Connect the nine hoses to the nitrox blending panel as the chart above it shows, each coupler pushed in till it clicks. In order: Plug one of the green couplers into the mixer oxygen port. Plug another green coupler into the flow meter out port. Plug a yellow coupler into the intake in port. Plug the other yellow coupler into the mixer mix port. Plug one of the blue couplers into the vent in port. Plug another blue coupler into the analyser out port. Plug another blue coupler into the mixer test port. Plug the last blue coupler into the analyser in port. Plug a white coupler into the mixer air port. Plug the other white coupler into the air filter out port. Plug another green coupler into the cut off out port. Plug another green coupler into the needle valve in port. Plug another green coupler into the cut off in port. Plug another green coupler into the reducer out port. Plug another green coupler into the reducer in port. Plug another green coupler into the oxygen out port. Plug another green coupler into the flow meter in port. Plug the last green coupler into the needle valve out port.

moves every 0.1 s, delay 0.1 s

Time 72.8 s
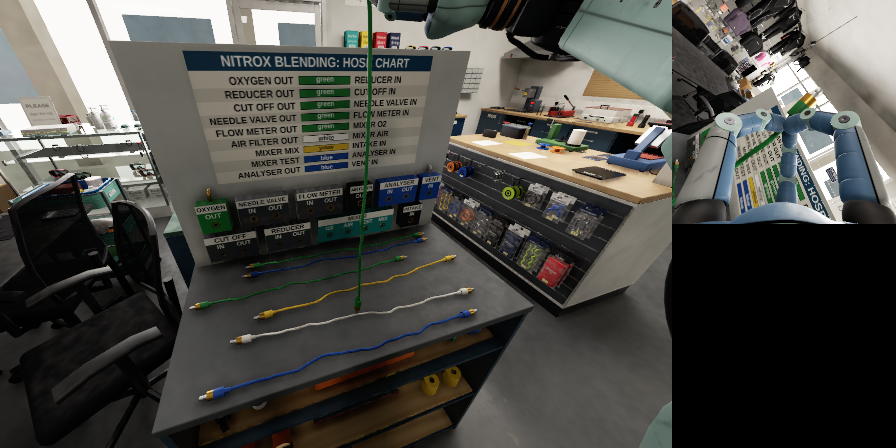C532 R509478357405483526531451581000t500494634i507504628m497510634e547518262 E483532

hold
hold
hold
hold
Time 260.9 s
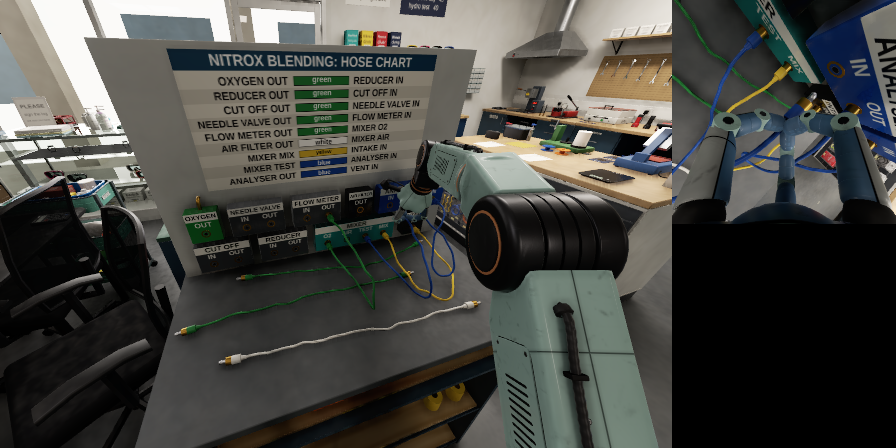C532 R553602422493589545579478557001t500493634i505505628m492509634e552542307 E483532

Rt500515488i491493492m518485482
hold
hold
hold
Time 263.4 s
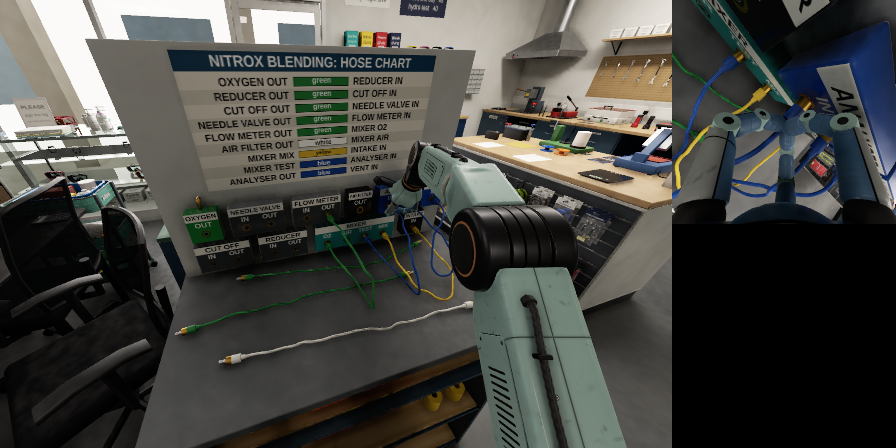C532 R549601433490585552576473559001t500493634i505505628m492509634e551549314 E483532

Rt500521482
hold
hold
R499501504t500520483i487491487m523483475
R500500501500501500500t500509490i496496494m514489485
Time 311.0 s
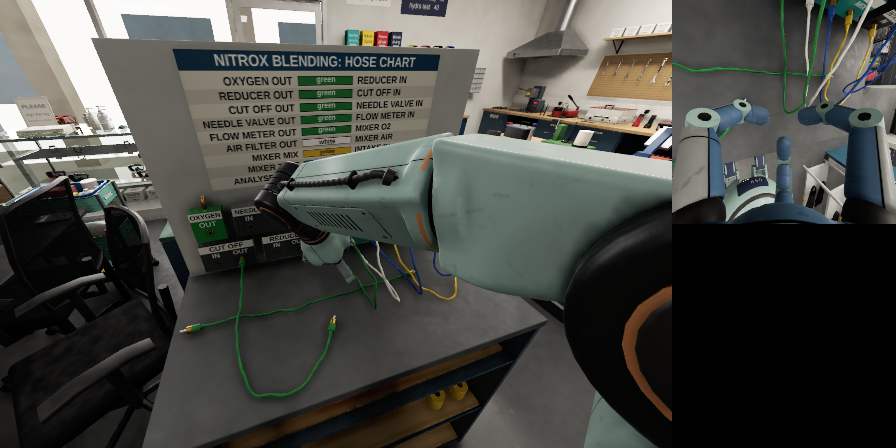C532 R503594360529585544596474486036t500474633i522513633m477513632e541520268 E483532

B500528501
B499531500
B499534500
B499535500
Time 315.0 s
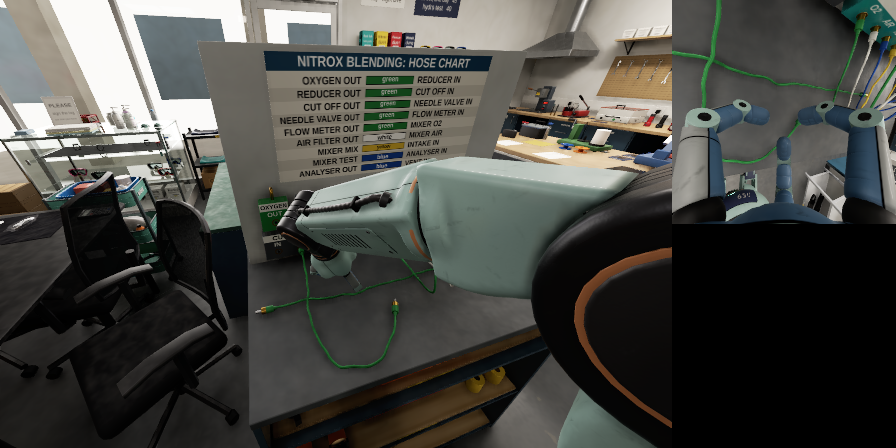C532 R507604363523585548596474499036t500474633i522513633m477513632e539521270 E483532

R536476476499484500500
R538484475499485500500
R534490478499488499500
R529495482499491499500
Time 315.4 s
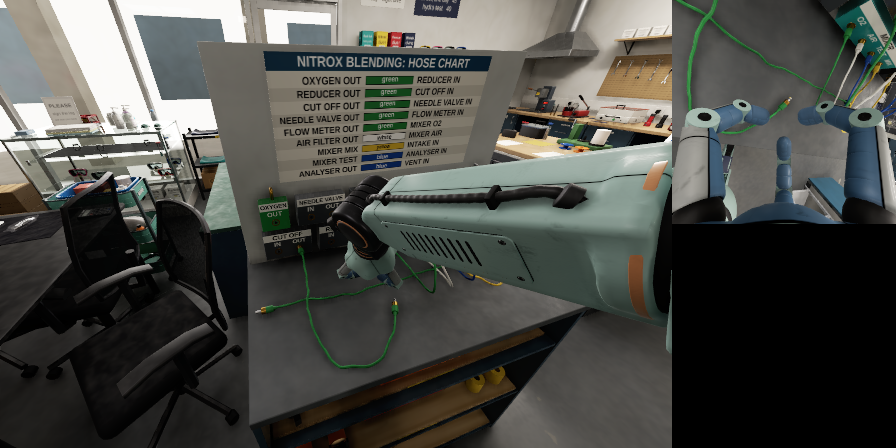C532 R521595353511585552594474522036t500474633i522513633m477513632e552516250 E483532

R521498487499494500500
R515499491500497500500
R508500495
hold
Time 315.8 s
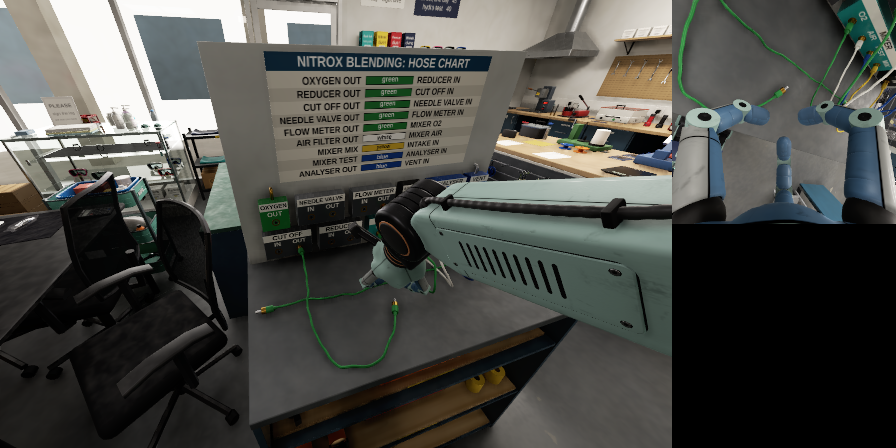C532 R530594347508585553592474529036t500474633i522513633m477513632e556516237 E483532

hold
hold
B500497500
B500491500
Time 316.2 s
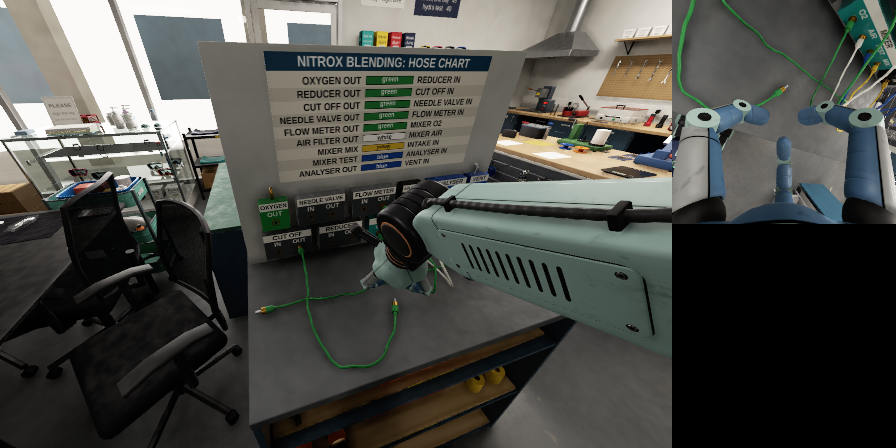C532 R530594347508585552592473529036t500474633i522513633m477513632e556516237 E483532

B500484500
B500480500
B500482500
B500489500
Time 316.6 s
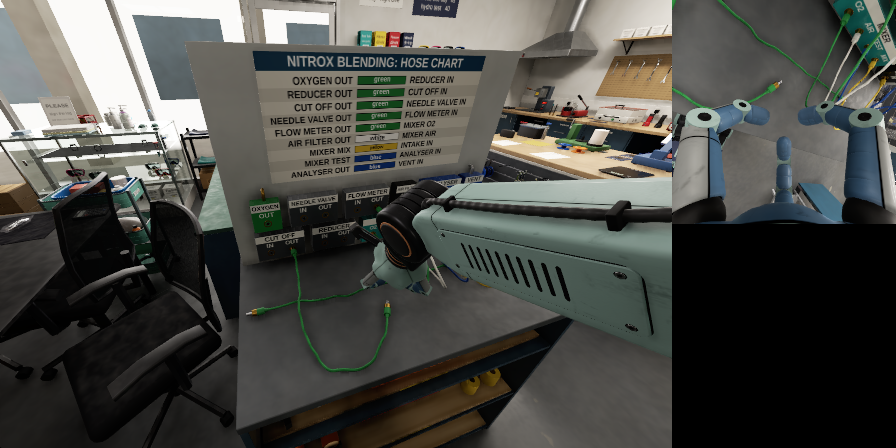C532 R530594347508585552592474529036t500474633i522513633m477513632e555516237 E483532

hold
hold
hold
hold
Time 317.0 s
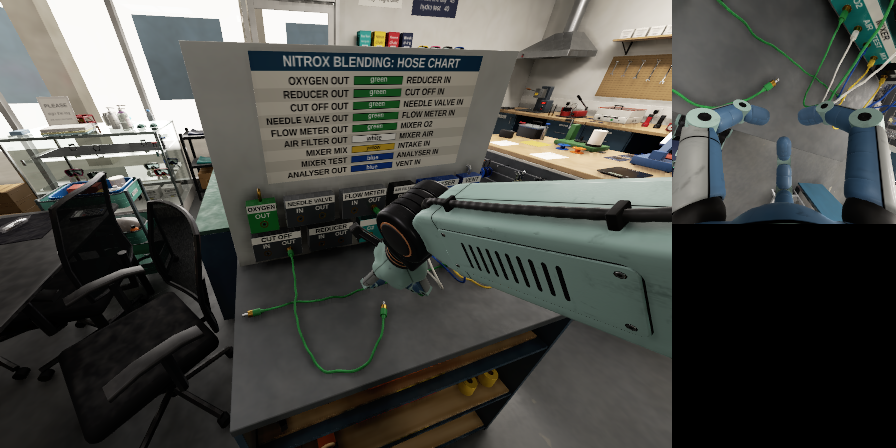C532 R530594347508585552592473529036t500474633i522513633m477513632e556516237 E483532

hold
hold
R500501500
R500508500
R500518500
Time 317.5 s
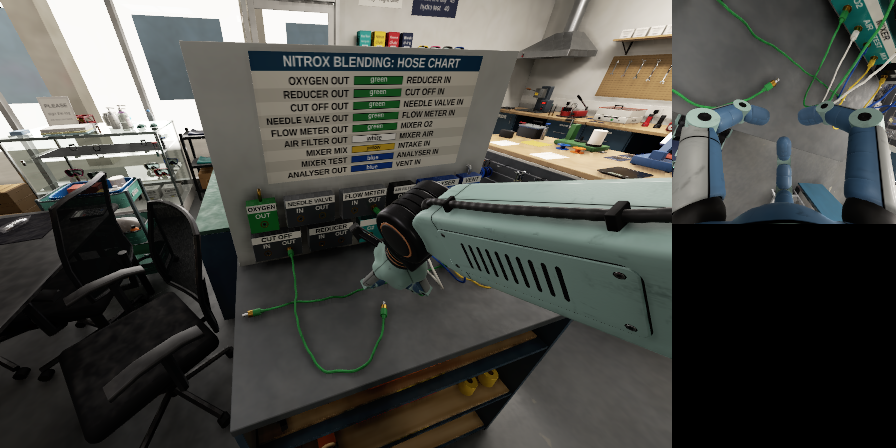C532 R530595347508585552592474529036t500474633i522513633m477513632e556516238 E483532

R500528501
R500535502
R501540503
R501543505
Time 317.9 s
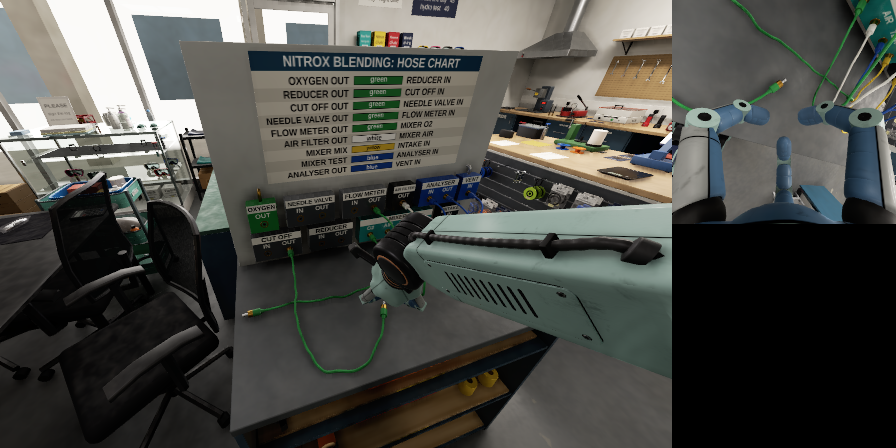C532 R530610348508585552592474529036t500474633i522513633m477513632e553516244 E483532

R501544507
R501543508
R501537509
R501529509
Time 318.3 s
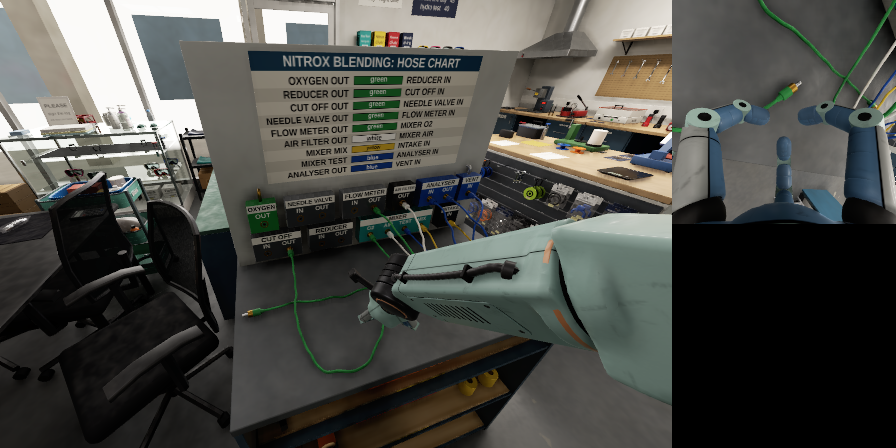C532 R531628351508585552592474529036t500474633i522513633m477513632e548517257 E483532

R501521508501499500500
R501514506
R501506503
hold
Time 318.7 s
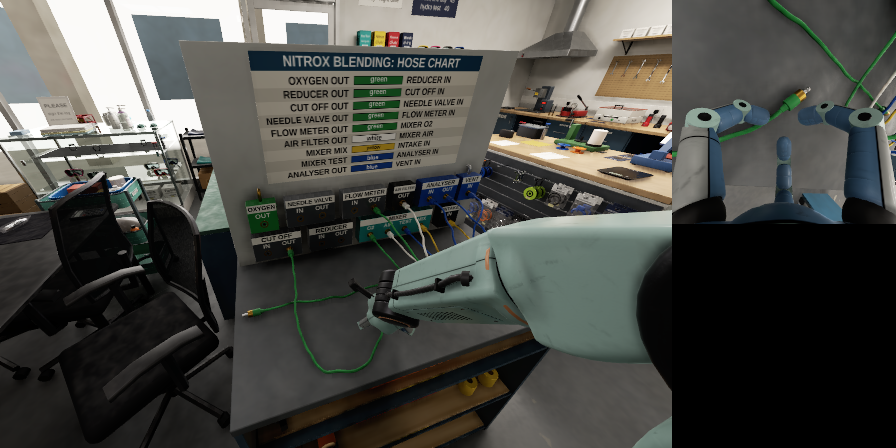C532 R531634354507585552592474530036t500474633i522513633m477513632e546519264 E483532

R500500500
hold
hold
R502504508500502500500
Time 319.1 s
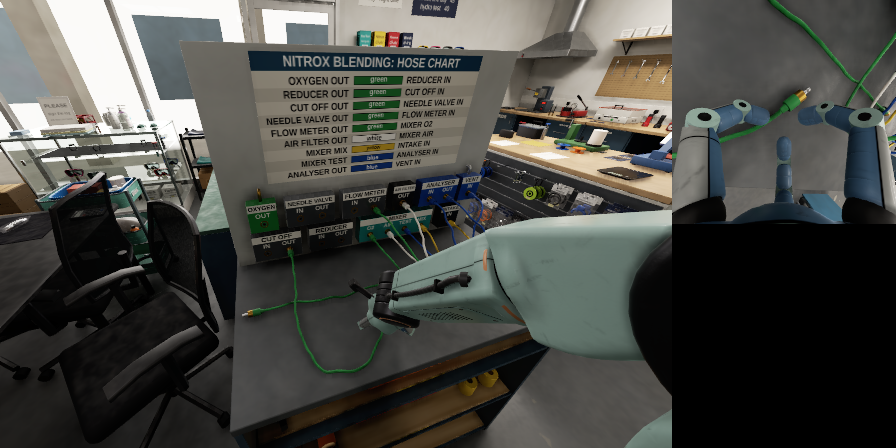C532 R531634354507585553592474529036t500474633i522513633m477513632e545519264 E483532

R503509514500503500500
R502514514
R501517509500501499500
R501514505
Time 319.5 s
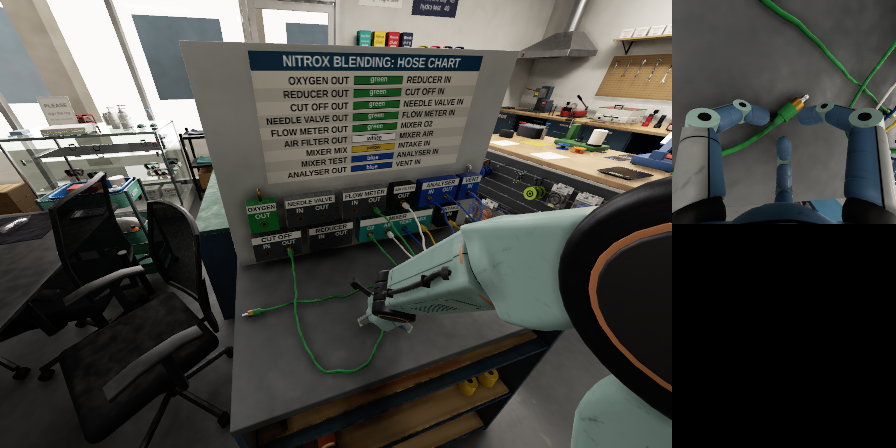C532 R532640359509585552593473527036t500474633i522513633m477513632e543521272 E483532

R500510502
R500505501
R501503500
Rt500499501
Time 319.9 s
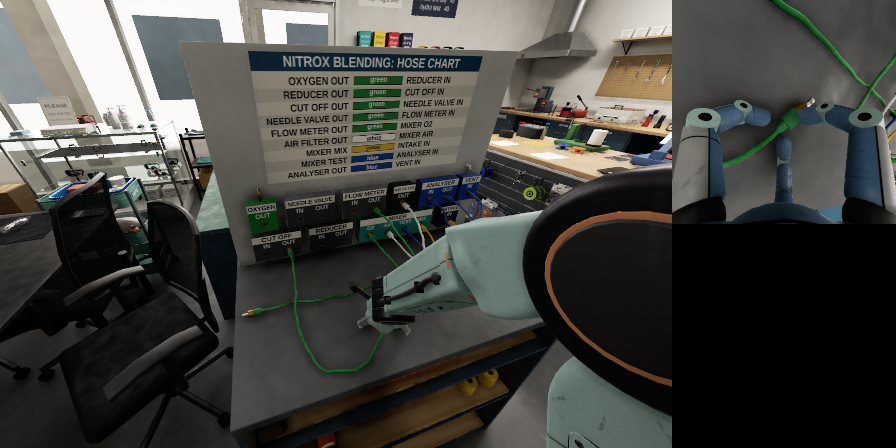C532 R532642360509585552593474527035t500475632i522513633m477513632e542522274 E483532

R501503500500500499500
hold
Rt500498502
Rt500504502i495497500m504498501
Rt500505501
Rm504497500
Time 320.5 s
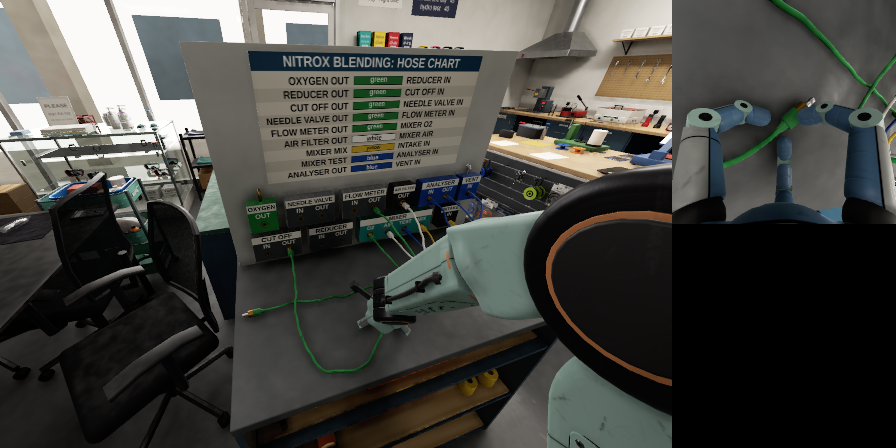C532 R532642360508585552593475526033t500476632i521512633m478513632e542522274 E483532

Rt500504500i499500500m504497500
Rt500503500m504497500
Rt500504500m504497500
Rt500504500m505497500
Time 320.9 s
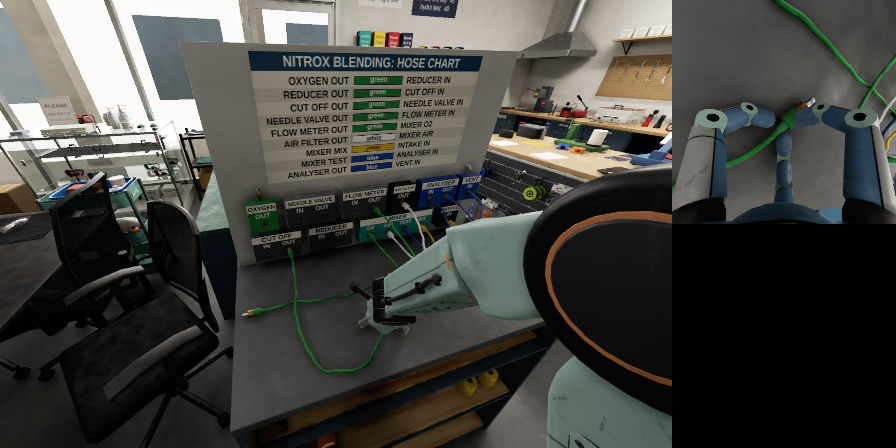C532 R532642360509585552593474526024t500481633i519511632m484509633e542522274 E483532

Rt500504500i500500501m505497500
Rt500504500i500500501m505497500
Rt500504500m500500499
Rt500504500m499501499
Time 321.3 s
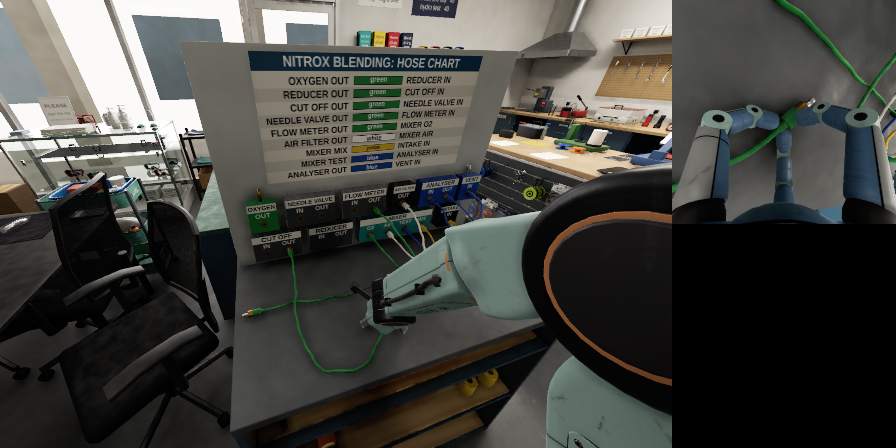C532 R532643360510585552593473526017t500486633i520510632m488507633e542522275 E483532

Rt500500499m501500499
Rt500502498i495498498m507496497
hold
Rm505497497
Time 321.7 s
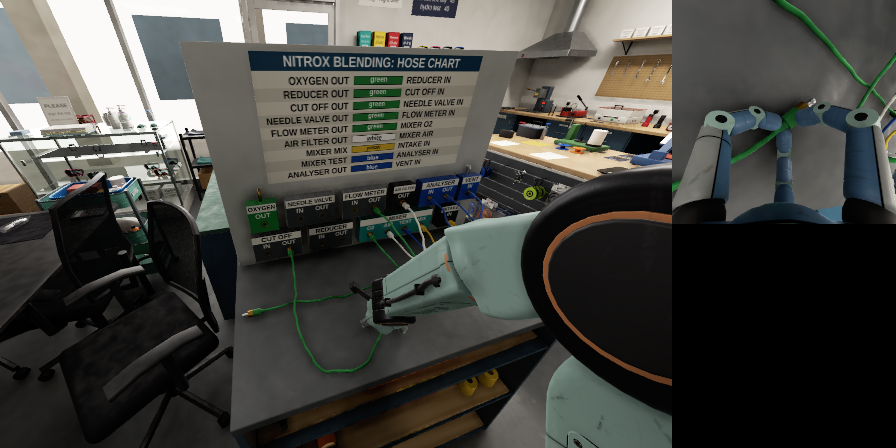C532 R532643360510585552593473526016t500488632i520511632m489507632e542522275 E483532

Rm505497497
hold
R500499500
R499491496
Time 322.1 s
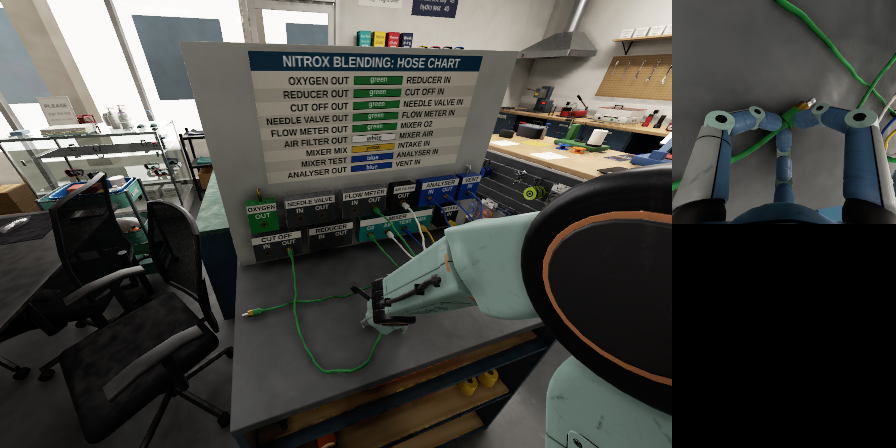C532 R532643360510585552593473526013t500488632i517510631m490506632e542522275 E483532

R499480492t500503498m505497497
R497469486499500500500i498499499m505497497
R493462486499499500500t500504498i498498499m506496496
R482461495499497500500i497498499m507496496
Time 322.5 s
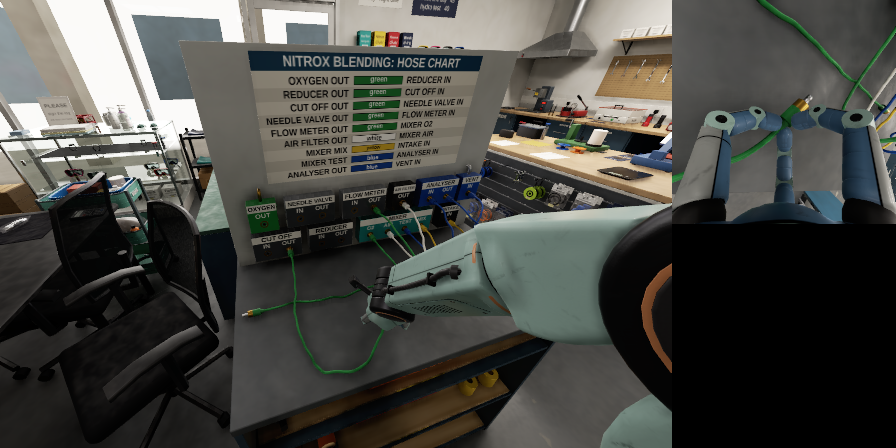C532 R531632356510585552593473527011t500489632i515509630m491506632e545519266 E483532

R472463507498495500500t500505497i497498499m507495495
R465469519497494500500t500506496i496498498m508494494
R461475525498493501500t500507496i496498498m509494493
R460477527498492501500i495498498m510493493
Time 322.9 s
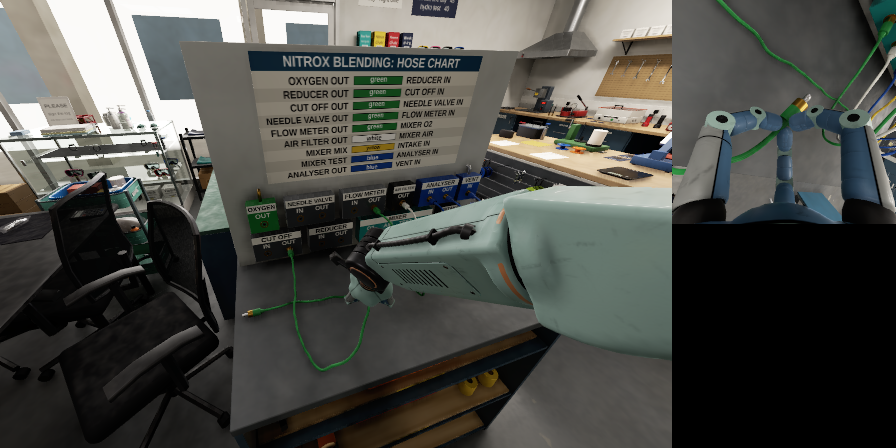C532 R516616362505586550590474536008t500489632i512507629m491506633e546518262 E483532

R460477527498492500500t500508495i495497498m511493492
R460477528498492500500t500508494i495497498m512492491
R461478528498492501500t500509494i496498498m512491490
R460477528499492501500t500510494i497498499m513490490
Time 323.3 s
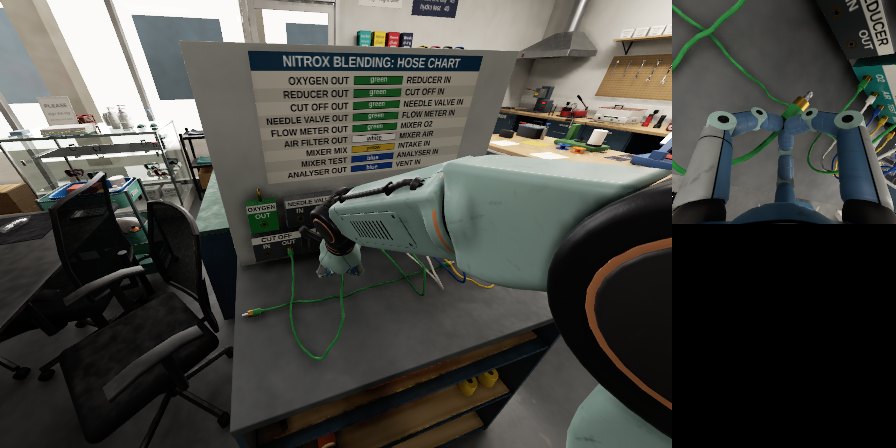C532 R501608372500588548585475546004t500490632i508504626m492507633e541521270 E483532

R462479528499493501500t500510493i497498499m513489489
R465485534499494501500t500511493i496498498m514488488
R471493539499495500500t500511492i495497497m515487487
R479500539500497500500t500512492i495497497m516487486
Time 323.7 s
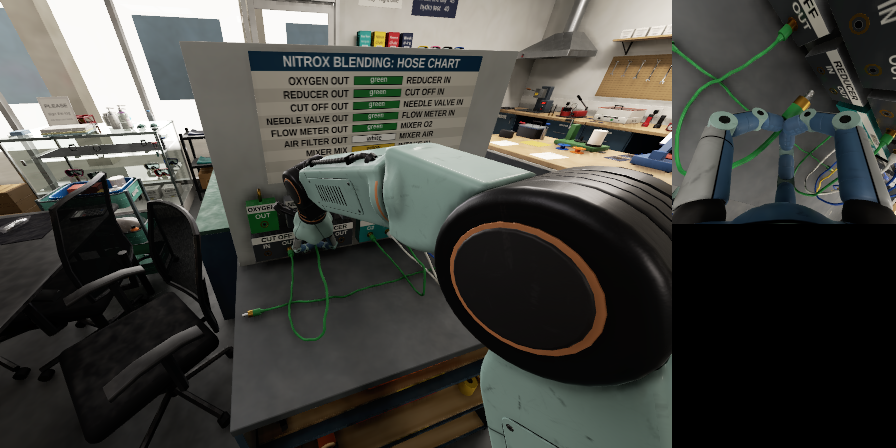C532 R483600388495589545580477555002t500491633i507504627m493508633e531530286 E483532

R487505534501498500500t500513491i494497496m517486485
R492505525501499501500t500514490i493496495m517486484
R495504517i492496495m518485483
R498501509t500515489i492495494m519485482
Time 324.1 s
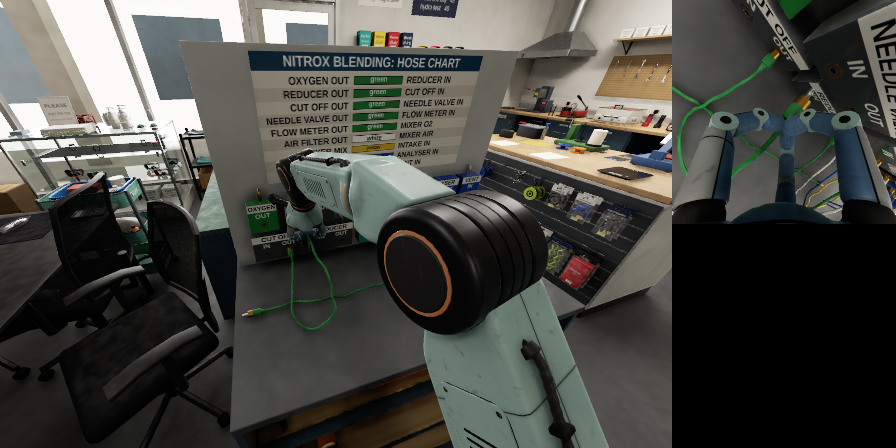C532 R479602400494589545579477556001t500492633i506504627m494508634e526538296 E483532

hold
hold
Ri491495494
hold
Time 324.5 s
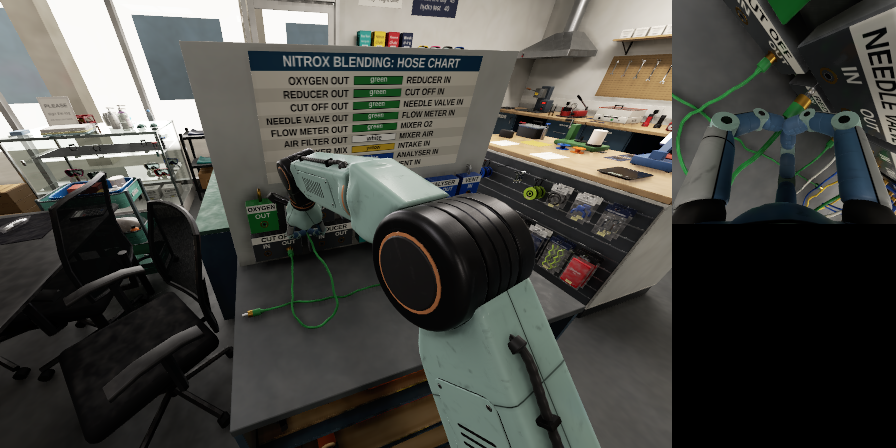C532 R479602400494589545579477556001t500492633i506504628m494509634e525538297 E483532

R499500500
R498500502500501500500
R497499504501502500500
R497498505501503500500
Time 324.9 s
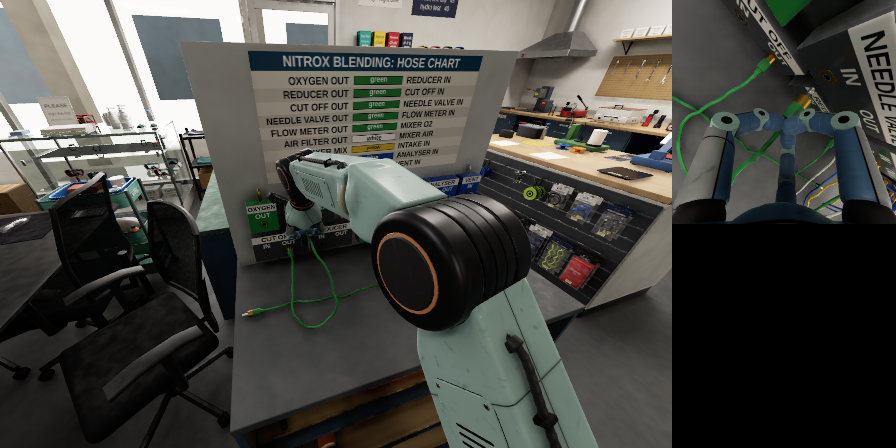C532 R478602401494589546580477555001t500492634i506504628m495509634e525539297 E483532

R497499505501503500500
R497499504501503500500
R497499504501503500500
R498499505
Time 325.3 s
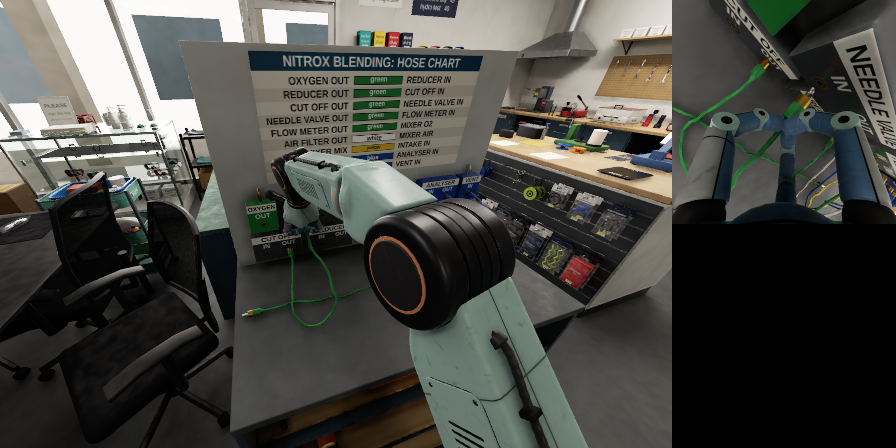C532 R477601403496588547582476551001t500492634i506504628m495509634e523540298 E483532

R498500506
R498500506
R498500505
R499500505
